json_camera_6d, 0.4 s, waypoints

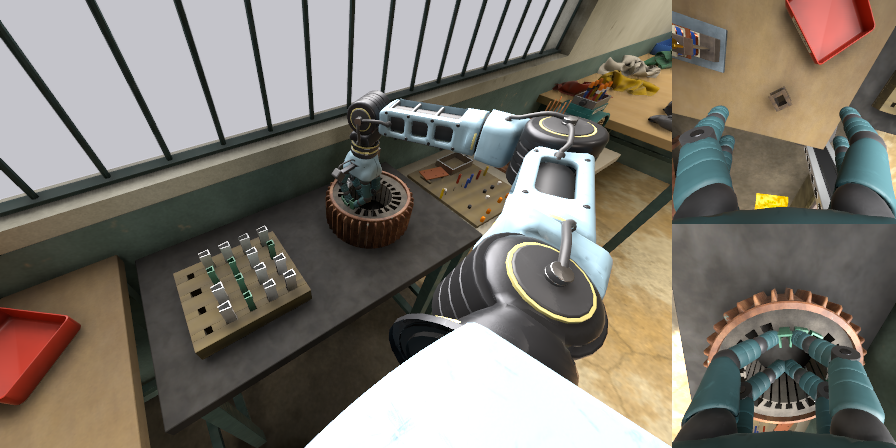R 56 -67 705, -4 67 75, -71 -54 45, 9, tips 19 -11 130, 19 14 131, -19 6 130, -19 -5 130. L -539 210 218, 0 69 72, 66 -55 52, 112, tips 19 66 131, 19 -66 131, -19 -66 131, -19 66 131. Base. Head -49 46. Camera 591, 0 -69 -72
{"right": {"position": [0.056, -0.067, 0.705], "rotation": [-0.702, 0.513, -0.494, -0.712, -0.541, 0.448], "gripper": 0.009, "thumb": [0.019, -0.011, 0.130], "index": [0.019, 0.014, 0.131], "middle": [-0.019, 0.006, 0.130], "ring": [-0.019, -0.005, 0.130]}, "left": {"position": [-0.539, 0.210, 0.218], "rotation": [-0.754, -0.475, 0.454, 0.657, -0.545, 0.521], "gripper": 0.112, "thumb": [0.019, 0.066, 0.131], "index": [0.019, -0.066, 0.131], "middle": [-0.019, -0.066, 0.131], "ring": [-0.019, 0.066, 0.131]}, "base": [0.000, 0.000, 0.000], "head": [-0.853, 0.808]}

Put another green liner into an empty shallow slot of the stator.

{"right": {"position": [0.057, -0.066, 0.706], "rotation": [-0.701, 0.516, -0.492, -0.712, -0.541, 0.447], "gripper": 0.019, "thumb": [0.019, -0.017, 0.131], "index": [0.019, 0.020, 0.131], "middle": [-0.019, 0.012, 0.131], "ring": [-0.019, -0.011, 0.131]}, "left": {"position": [-0.539, 0.210, 0.218], "rotation": [-0.754, -0.476, 0.453, 0.657, -0.545, 0.520], "gripper": 0.112, "thumb": [0.019, 0.066, 0.131], "index": [0.019, -0.066, 0.131], "middle": [-0.019, -0.066, 0.131], "ring": [-0.019, 0.066, 0.131]}, "base": [0.000, 0.000, 0.000], "head": [-0.851, 0.807]}
